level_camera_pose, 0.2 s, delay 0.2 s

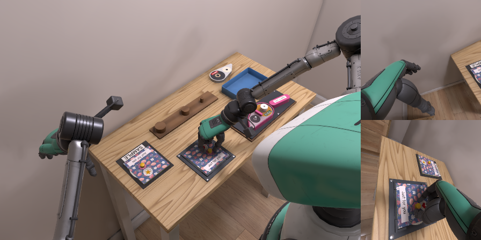R 92 853 663, -1 100 0, -99 -1 -16, 10, tips 15 28 124, 15 65 125, 7 43 70, -10 40 63, -22 40 56. L -256 618 450, 0 100 0, 81 0 -58, 96, tips 15 12 123, 21 -106 124, 4 -106 125, -13 -107 122, -28 -104 102. Base. Camera 1682, -1 73 68, 100 1 0
R523713416499600500401499484010t500500500i500500500m500500500r500500500l500500500 L436654362500600500581500442096t500500500i500500500m500500500r500500500l500500500 B500500500

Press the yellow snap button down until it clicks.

R524709416499600500401499484010i500499500m499501504r500501503l500500502
